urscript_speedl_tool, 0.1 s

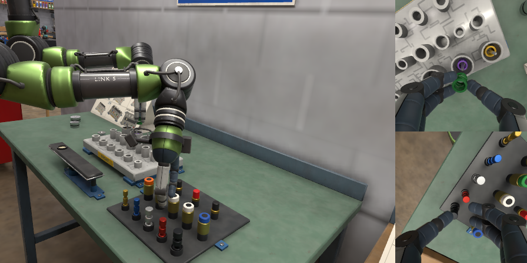R -41 319 520, 0 100 0, 7 0 100, 23, tips 0 -20 145, 12 19 146, -12 19 146. L -192 312 1041, 0 100 -2, -21 2 98, 13, tips 0 16 145, 12 -14 146, -12 -14 147. Base. Camera 440, 3 32 95, 100 -9 0

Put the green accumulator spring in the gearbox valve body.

speedl(in_tool([0.000, 0.000, 0.000, 0.00, 0.00, 0.00]), a=5) # right
rq_move(209) # right
set_thumb([0.000, 0.000, 0.000]) # right
set_index([0.000, 0.000, 0.000]) # right
set_middle([0.000, 0.000, 0.000]) # right
speedl(in_tool([-0.064, -0.113, 0.038, 0.00, 0.00, 0.00]), a=5) # left
rq_move(254) # left
set_thumb([0.000, 0.000, 0.000]) # left
set_index([0.000, 0.000, 0.000]) # left
set_middle([0.000, 0.000, 0.000]) # left
set_base([0.000, 0.000, 0.00])
